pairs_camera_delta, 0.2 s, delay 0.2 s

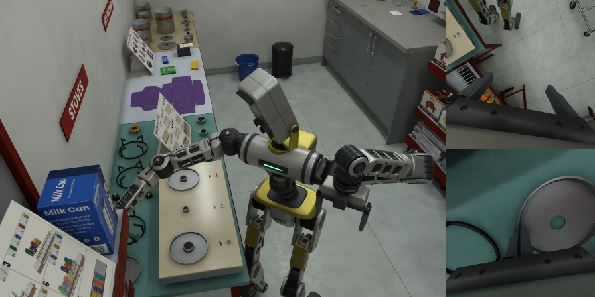R -410 448 1541, 6 79 61, -4 61 -79, 2. L 324 193 1020, 6 79 61, 84 28 -45, 110. Base. Camera 1285, -6 -79 -61

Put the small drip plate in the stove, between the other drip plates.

R: position x=+0 y=-9 z=-6 grip=-2 | base forward=+0 left=+0 turn_left=+0.0
